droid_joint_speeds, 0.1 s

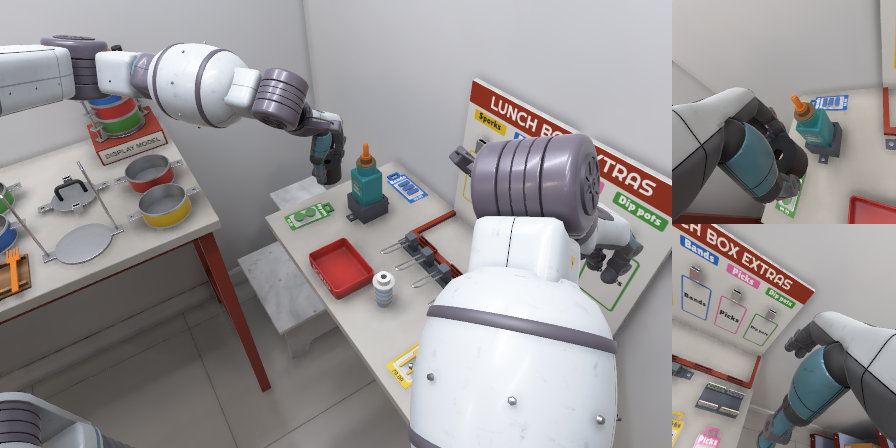R joints 52 29 -37 108 29 -96 41, 713 -131 1101, 0 0 -100, 100 0 0, 119, tips 21 -14 152, 30 130 154, 6 130 155. L joints 48 63 -55 117 31 -93 93, 595 392 976, -1 0 -100, -69 -72 0, 49, tips 22 -23 153, 30 -93 155, 6 -91 154. Torso joints 569. Base. Camera 348 -366 1576, 23 68 -70, 92 -38 -7

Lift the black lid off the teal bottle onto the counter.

[0.00, 0.00, 0.00, 0.00, 0.00, 0.00, 0.00, 0.00, 0.000, 0.000, 0.000, 0.000, 0.000, 0.000, 0.000, 0.000, 0.000, -0.28, 0.18, -0.13, 0.06, -0.20, 0.73, -0.35, 0.72, 0.000, 0.000, 0.000, 0.000, 0.000, 0.000, 0.000, 0.000, 0.000, 0.000, 0.000, 0.000, 0.00]
